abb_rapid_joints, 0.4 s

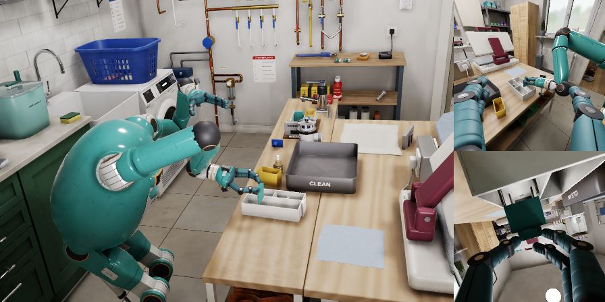R joints 142 40 -121 133 -143 110 -110, 540 -124 115, 93 -30 -22, 35 91 23, 25, tips 0 -22 145, 12 28 147, -12 12 144. L joints 40 65 45 140 -67 65 -89, 374 183 311, 46 -87 -19, -88 -47 -3, 126, tips 0 75 145, 12 -74 147, -12 -74 147. Torso joints 347. Base. Camera 526 -1556 899, -5 91 -41, 100 2 -8
T_ROB_R: MoveAbsJ [141.8,39.8,-120.6,132.9,-143.0,110.3,-109.6], vmax, fine, tool0;
T_ROB_R: g_MoveTo 25.0;
T_ROB_R: Set_thumb [0.0,-22.2,145.3];
T_ROB_R: Set_index [11.5,27.8,147.4];
T_ROB_R: Set_middle [-11.5,12.0,143.5];
T_ROB_L: MoveAbsJ [40.3,64.9,44.5,140.3,-67.1,65.4,-88.7], vmax, fine, tool0;
T_ROB_L: g_MoveTo 126.1;
T_ROB_L: Set_thumb [0.0,75.2,145.4];
T_ROB_L: Set_index [11.5,-74.1,146.5];
T_ROB_L: Set_middle [-11.5,-74.1,146.5];
Set_torso [347.1];
Set_base [0.0,0.0,0.0];

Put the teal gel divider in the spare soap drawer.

T_ROB_R: MoveAbsJ [142.9,38.0,-122.9,132.5,-142.2,109.0,-107.0], vmax, fine, tool0;
T_ROB_R: g_MoveTo 10.4;
T_ROB_R: Set_thumb [0.0,-9.4,141.1];
T_ROB_R: Set_index [11.5,8.3,142.0];
T_ROB_R: Set_middle [-11.5,12.3,143.6];
Set_base [0.1,0.2,0.0];
